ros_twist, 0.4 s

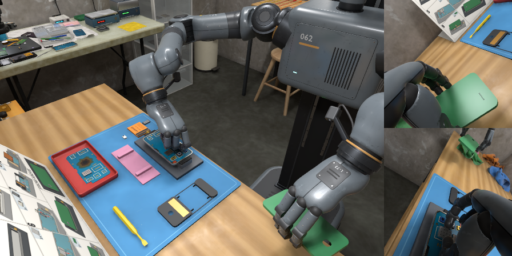R 533 -203 840, 0 3 -100, 27 96 3, 4, tips 17 31 108, 25 59 109, 6 45 63, -13 42 57. L 570 164 911, -1 1 -100, -94 34 1, 68, tips 17 -6 124, 28 -90 125, 6 -90 125, -16 -90 121. Camera 933 226 1355, -58 -54 -61, -67 74 -1

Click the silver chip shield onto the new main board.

right_twist: {linear: {x: 0.000, y: -0.001, z: -0.005}, angular: {x: 0.00, y: 0.00, z: 0.00}}
right_gripper: {position: 0.000}
right_thumb: {thumb_x: 0.000, thumb_y: 0.000, thumb_z: 0.000}
right_index: {index_x: 0.000, index_y: 0.000, index_z: 0.000}
right_middle: {middle_x: 0.000, middle_y: 0.000, middle_z: 0.000}
right_ring: {ring_x: 0.000, ring_y: 0.000, ring_z: 0.000}
left_twist: {linear: {x: 0.000, y: 0.000, z: 0.000}, angular: {x: 0.00, y: 0.00, z: 0.00}}
left_gripper: {position: 0.052}
left_thumb: {thumb_x: 0.000, thumb_y: 0.000, thumb_z: 0.000}
left_index: {index_x: 0.002, index_y: 0.000, index_z: -0.002}
left_middle: {middle_x: 0.000, middle_y: 0.000, middle_z: 0.000}
left_ring: {ring_x: 0.000, ring_y: 0.000, ring_z: 0.000}
